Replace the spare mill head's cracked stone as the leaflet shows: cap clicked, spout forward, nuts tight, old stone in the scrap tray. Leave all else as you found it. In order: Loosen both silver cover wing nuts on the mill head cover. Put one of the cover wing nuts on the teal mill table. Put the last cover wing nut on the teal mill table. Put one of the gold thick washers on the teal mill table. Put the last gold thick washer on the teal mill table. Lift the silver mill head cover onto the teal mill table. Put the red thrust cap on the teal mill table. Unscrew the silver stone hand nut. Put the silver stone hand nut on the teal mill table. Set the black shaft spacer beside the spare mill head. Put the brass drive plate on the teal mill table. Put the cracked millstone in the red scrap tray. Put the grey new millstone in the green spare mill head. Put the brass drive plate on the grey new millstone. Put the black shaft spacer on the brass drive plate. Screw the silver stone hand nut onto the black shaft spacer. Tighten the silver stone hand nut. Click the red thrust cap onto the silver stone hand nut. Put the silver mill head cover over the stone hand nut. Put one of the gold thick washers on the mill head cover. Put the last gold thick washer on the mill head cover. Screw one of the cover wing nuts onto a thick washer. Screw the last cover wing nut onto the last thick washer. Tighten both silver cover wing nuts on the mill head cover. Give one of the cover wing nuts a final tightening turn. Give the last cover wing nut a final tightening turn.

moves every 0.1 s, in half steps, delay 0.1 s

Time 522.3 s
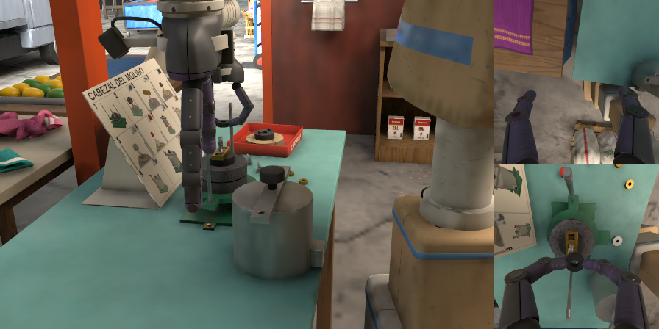C521 R483587525501600500597499477020t500479630i500516630e517494559 L485551375500600500503500600127t500575646i500426647e526472343

R498510501
R500504500
hold
hold
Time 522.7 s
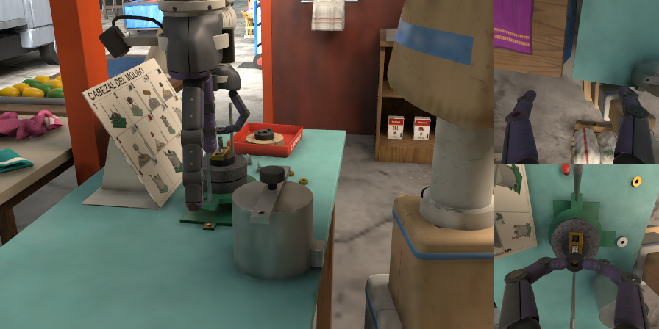C521 R481591525500600500597500478020t500479630i500516630e516496558 L485551375500600500503500600127t500575646i500426647e526472343

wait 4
R504498502
hold
R504498502
hold
hold
R503502500
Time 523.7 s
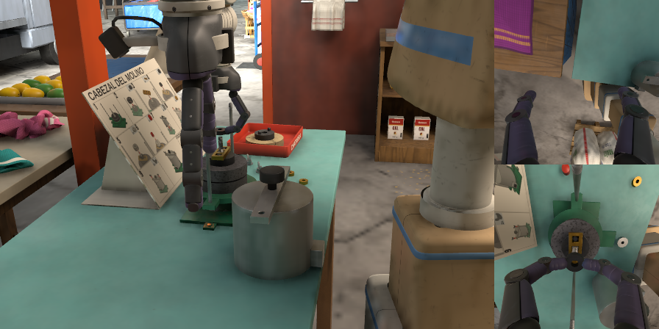C521 R481591526500600500597500478020t500479630i500516630e516496559 L485551375500600500503500600127t500575646i500426647e526472343

R503506500
R501512502
R501514502
R503510500
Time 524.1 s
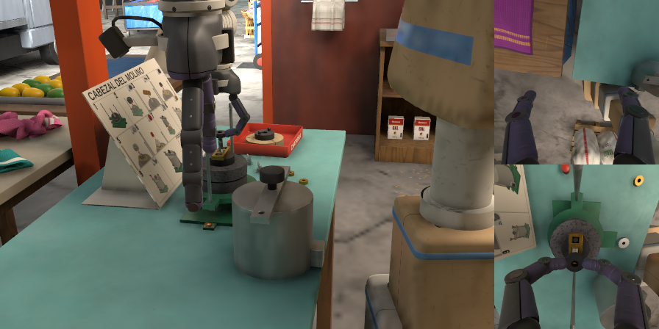C521 R481593526500600500597500478020t500479630i500516630e516498558 L485551375500600500503500600127t500575646i500426647e526472343

hold
hold
hold
R503512500
R503526500
